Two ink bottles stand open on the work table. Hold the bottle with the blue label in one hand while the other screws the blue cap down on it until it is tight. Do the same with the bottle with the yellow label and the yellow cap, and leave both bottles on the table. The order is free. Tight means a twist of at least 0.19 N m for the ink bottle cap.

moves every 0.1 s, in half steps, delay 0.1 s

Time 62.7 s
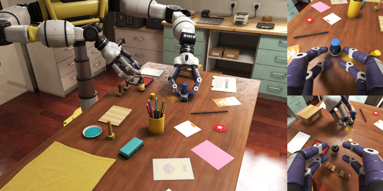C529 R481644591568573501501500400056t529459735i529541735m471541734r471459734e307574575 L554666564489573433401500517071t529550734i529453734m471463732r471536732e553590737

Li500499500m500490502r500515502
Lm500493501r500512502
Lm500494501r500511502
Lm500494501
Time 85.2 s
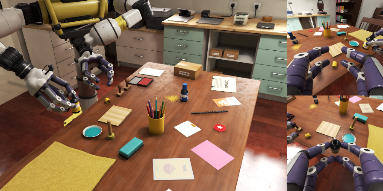C529 R403649510568573498498500400034t530471735i529531735m471511729r471488729e249586579 L437645564548539421415500448045t530535734i529465734m471466735r471535735e496570677

Ri502476492 L508522491t500495499i500507498m500507498r500493498e490480496
Ri502476492 L511534484t500498499i500502499m500503499r500497499e485482493
Ri502476492 L516546478t500495499i500508498m500508498r500492498e487500494
Ri502476492 L518550477t500501501i500499501m500499501r500501501e496520497
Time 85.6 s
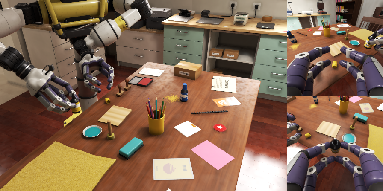C529 R403649510568573498498500400034t530471735i529531735m471511729r471488729e249586579 L439651561549538421415500448037t530532733i529469733m471471733r471530733e493568675

Ri502476492 L515556480t500497499i500504499m500504499r500496499
Ri502477492 L511550484t500502501i500498501m500497501r500502501
R500500500i502477492 L508542489t500501501i500498501m500496501r500503501
Ri502476492 L505536495t500501501i500498501m500499501r500501501
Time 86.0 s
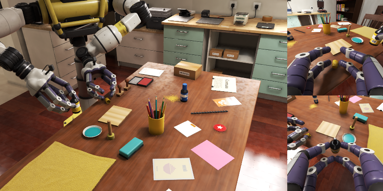C529 R403649510568573498498500400034t530471735i529531735m471511729r471488729e249586579 L442660557549539422415500447035t530531734i529471733m471472733r471529733e492573675

Ri502476492 L503528496t500497499i500504499m500505499r500495499
Ri502476492 L500516498t500491500i500508501m500508501r500492501
Ri502476492 Lt500496499i500505499m500504499r500495499
Ri502476492 L500502500t500488496i500516494m500516494r500484494
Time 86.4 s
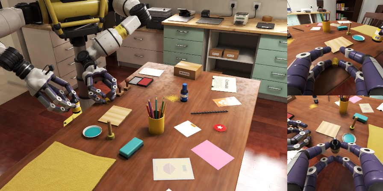C529 R403649511568573498498500400034t530471735i529531735m471511729r471488729e249586579 L442665557548539421415500448025t530525734i529475734m471475734r471525734e492577675

Ri502477492 Lt500496500i500504500m500499500r500501500
Ri502477492 Lt500499502i500500503m500497502
Ri502477492 Lt500502503i500496504m500496502r500504502
Ri502476492 Lt500497499i500506498m500510497r500491497
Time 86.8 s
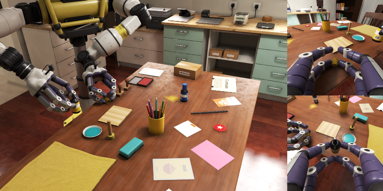C529 R403649511568573498498500400034t530471735i529531735m471511729r471488729e249586579 L442665557548539421415500448019t530523734i529478734m471475734r471525734e492577675

Ri502476492 Lt500484493i500523490m500526490r500475490
Ri502476492 Lt500479491i500530486m500533486r500467486
Ri502477492 Lt500486494i500519491m500528489r500472489
Ri502477492 Lt500494498i500509496m500523491r500476491
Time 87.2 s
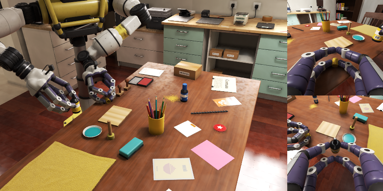C529 R403649511568573498498500400034t530471735i529531735m471511729r471488729e249586579 L442665557548539421415500448000t530512730i529492729m471478733r471522733e492577675

Ri502477492 Lt500510504i500486506m500500501r500499501
Ri502476492 Lt500510504i500485506r500499502
Ri502476492 Lm500501501
Ri502476492 Lr500497500
Ri502477492 Lm500504500r500497500
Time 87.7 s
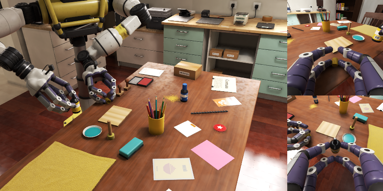C529 R403649511568573498498500400034t530471735i529531735m471511729r471488729e249586579 L442665557548539421415500448018t530522734i529478735m471476735r471523735e492577675

Ri503477492 Li500500501r500496499
Ri503477492 Li500501500m500505499
Ri503477492 Lt500499501
Ri503477492 L502498500t500499500m500506498r500495498
Ri503477492 L502486500
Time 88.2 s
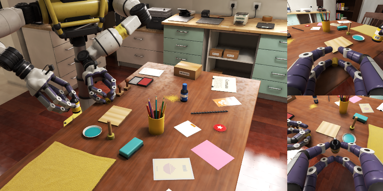C529 R403649510568573498498500400034t530471735i529531735m471511729r471488729e249586579 L442665557548539421415500448018t530522735i529478735m471476736r471523736e492577675

Ri503477492 L500466498m500506498r500494498
Ri503477492 L498448500m500507498
Ri503477492 L506434499506500503500m500507497
Ri503477492 L522426500515502509500r500493498
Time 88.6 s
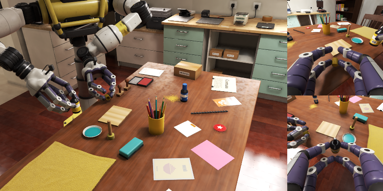C529 R403649510568573498498500400034t530471735i529531735m471511729r471488729e249586579 L442655557548540422415500448017t530521734i529478735m471477736r471523735e494571676

Ri503477492 L539428498526504514500m500508497
Ri503477492 L553442501535506520500r500493497
Ri503477492 L559460500543508523500m500508497r500492497
Ri503477492 L561472498544510526500e565450549
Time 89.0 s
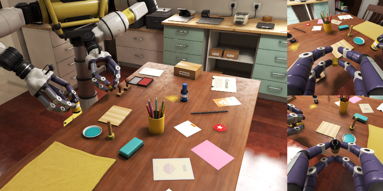C529 R403649511568573498498500400034t530471735i529531735m471511729r471488729e249586579 L450645558541558430413501451017t530521734i529478735m471477735r471523735e504561682

Ri503477492 L567476499544510526500e556464544
Ri503477492 L570482506544508526500m500509497r500491497
Ri503477492 L577496511545508524500
Ri503477492 L580510517541508521500r500490496
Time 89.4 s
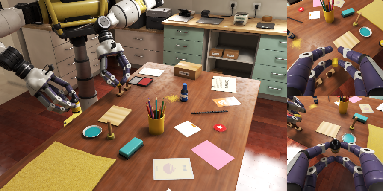C529 R403649511568573498498500400034t530471735i529531735m471511729r471488729e249586579 L464643560523585453410501457017t530521734i529478735m471477735r471523735e516553691

Ri503477492 L583524524537508518500
Ri503477492 L585532526536508516500m500510497
Ri503477492 L583536526534508514500r500490496
Ri503477492 L583536526535506512500m500510496
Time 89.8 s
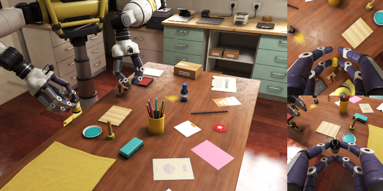C529 R403649510568573498498500400034t530471735i529531735m471511729r471488729e249586579 L480649566509597476407500464017t530521734i529478735m471477735r471523735e520559694

Ri503477492 L583540526535506510500r500489496
Ri503477492 L577546523533504510500m500511496
Ri503477492 L562556518529504507500
Ri503477492 L536562512522502504500m500511496
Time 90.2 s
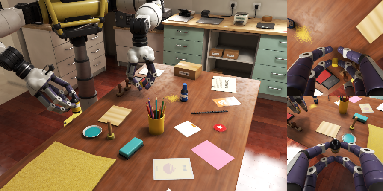C529 R403649511568573498498500400034t530471735i529531735m471511729r471488729e249586579 L495658573498600499405498468017t530521734i529478735m471477735r471523735e516567689

Ri503477492 L515558505512500498500r500488496
Ri503477492 L506546501507500495500m500512496
Ri503477492 L502534500
Ri503477492 L500522500501500496500r500487496
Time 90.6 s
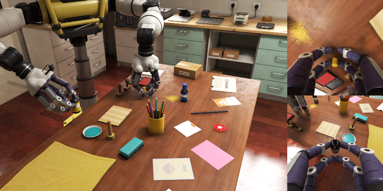C529 R403649510568573498498500400034t530471735i529531735m471511729r471488729e249586579 L497668573497600506405499469017t530521734i529478735m471477735r471523735e510573685

Ri503477492 L500514500t500511500i500489500m500500497r500499497
Ri503477492 Lt500515500i500486500m500494497r500505497
Ri503477492 Lm500492497r500508497
Ri503477492 Li500490500m500491499r500509499
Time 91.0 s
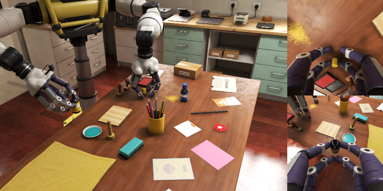C529 R403649510568573498498500400034t530471735i529531735m471511729r471488729e249586579 L497669573498600506405500469038t530533734i529469734m471474732r471525732e510574685

Ri503477492 Li500493500m500492502r500509502
Ri503477492
Ri503477492 Li500498500m500496502r500504502
Ri503477492 Lt500497499i500505499m500502500r500498500
Ri503477492 Lt500494498i500511498m500507498r500492498
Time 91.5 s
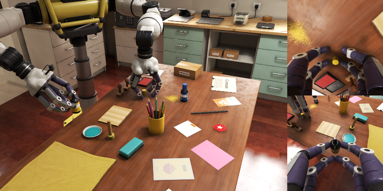C529 R403649511568573498498500400034t530471735i529531735m471511729r471488729e249586579 L497669573498600506405500469048t530536734i529462734m471465734r471535734e510574685

Ri503477492 L500500500502500500500t500491498i500514497m500511497r500489497
Ri503477492 L500494500t500495499i500509498m500508498r500492498
Rt500517494i503477492 L500480500t500501500i500499500m500499500r500501500
Ri503477492 L500464502498500500500t500508502i500491503m500491503r500509503
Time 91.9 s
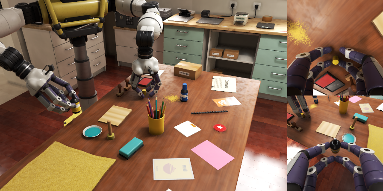C529 R403649510568573498498500400034t530471735i529531735m471511729r471488729e249586579 L497668574498600507405500469029t530529732i529474732m471474731r471526731e510573685

Ri503477492 L499450504492500497500t500509502i500488503m500488503r500512503
Ri503477493 L499448508485500495500
Ri503477493 L496456513475502494500
Ri503477493m500498499 L497466520467502492500
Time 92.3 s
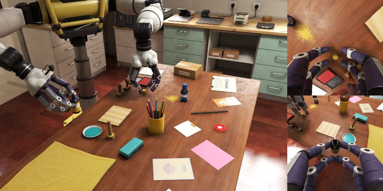C529 R403649510568573498498500400034t530471735i529531735m471511729r471488729e249586579 L497659574502600499405501469048t530537734i529463734m471463734r471536734e516568689

Rt500516494i503477492r500502499 L494472523461504491500
Ri503477492 L494474525459504491500
Ri503477492 L493476527457504491500
Ri503477492 L494478525457504493500
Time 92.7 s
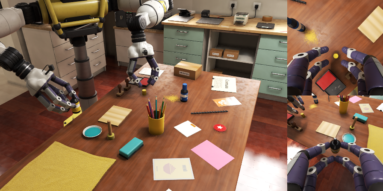C529 R403649510568573498498500400034t530471735i529531735m471511729r471488729e249586579 L496653577511595470405502470049t530537734i529463734m471462734r471537734e534562707

Ri503477492 L494480521461506493500e555494574
Ri503476492r500503499 L495486519468506495500
Ri503476492m500497499 L496490513476504496500
Ri503476492 L496492512482502497500
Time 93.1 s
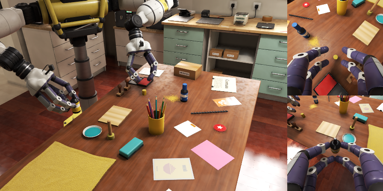C529 R403649510568573498498500400034t530471735i529531735m471511729r471488729e249586579 L495648580516582446404501473049t530537734i529463734m471462734r471537734e545560722

Ri503476492
Ri503477492 L498500502498502502500
Ri503477492m500498499
Ri503477492r500502499 L502502500
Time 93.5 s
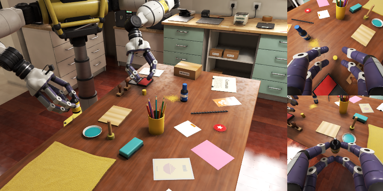C529 R403649510568573498498500400034t530471735i529531735m471511729r471488729e249586579 L495647581516579440404500474049t530537734i529463734m471462734r471537734e548562726

Ri503477492
Ri503477492
Ri503477492 L501508496502500500500
Ri503477492 L502524486504500501500
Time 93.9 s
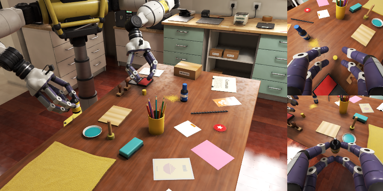C529 R403649510568573498498500400034t530471735i529531735m471511729r471488729e249586579 L495648581516579441404500474049t530537734i529463734m471462734r471537734e548562726

Ri503477492 L506542475506500501500t500499500i500502500m500502500r500498500
Ri503477492 L507556469506500501500t500495499i500508498m500508498r500492498
Ri503477492 L507558473504500501500t500498499i500503499m500503499r500497499
Ri503477492 L503554482502500500500t500490497i500514496m500514496r500486496
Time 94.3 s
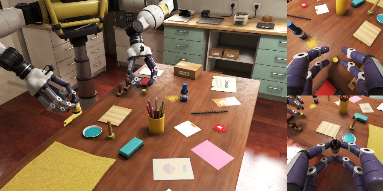C529 R403649510568573498498500400034t530471735i529531735m471511729r471488729e249586579 L496658576515582445404500474041t530534734i529468733m471467733r471532733e545567720

Ri503477492 L502542488t500500501i500500501m500500501r500500501e492518487
Ri503477492 L501530494t500492498i500512497m500511497r500489497
Ri503477492 L501516496t500497502i500502503m500502503r500498503
Ri503477492r500503499 L500512502t500491501i500507502m500507502r500493502
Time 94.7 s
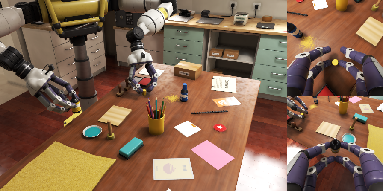C529 R403649510568573498498500400034t530471735i529531735m471511729r471488729e249585579 L497665574516582445404500473029t530529733i529474732m471474732r471526732e543569718

Ri503476492 L500504500t500494502i500499503m500494503r500506503
Ri503476492 Lt500497501i500503501
Ri503477492 Lt500499499i500505498m500505498r500495498
Ri503477492 Lt500492497i500516495m500519495r500482495
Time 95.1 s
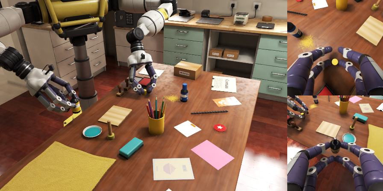C529 R403649511568573498498500400034t530471735i529531735m471511729r471488729e249585579 L497666574515582445404500474020t530522735i529477735m471471735r471528734e544570718

Ri503477492 Lt500485493i500523490m500528490r500472490
Ri503477492r500502499 Lt500484493i500524489m500529489r500472489
Ri503477492 Lt500507503i500488504m500501501r500499501
Ri503477492 Lt500508504m500501501
